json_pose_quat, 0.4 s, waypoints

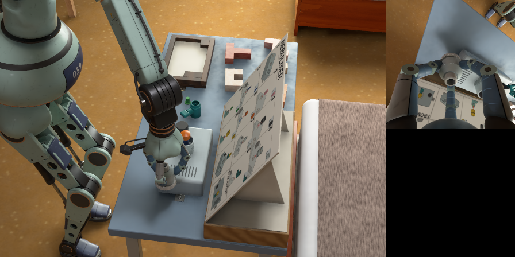R 427 -384 114, 0 0 -100, -2 100 0, 36, tips 0 -26 145, 23 14 145, -22 13 145. Base. Camera 690 -1359 1237, -14 71 -69, 98 18 -1
{"arm": {"position": [0.427, -0.384, 0.114], "rotation": [0.001, -0.008, 1.000, 0.001], "gripper": 0.036, "thumb": [0.000, -0.026, 0.145], "index": [0.023, 0.014, 0.145], "middle": [-0.022, 0.013, 0.145]}, "base": [0.000, 0.000, 0.000]}

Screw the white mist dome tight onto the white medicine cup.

{"arm": {"position": [0.444, -0.295, 0.188], "rotation": [-0.001, -0.230, 0.973, 0.003], "gripper": 0.022, "thumb": [0.000, 0.004, 0.128], "index": [-0.014, -0.008, 0.117], "middle": [0.014, -0.008, 0.118]}}
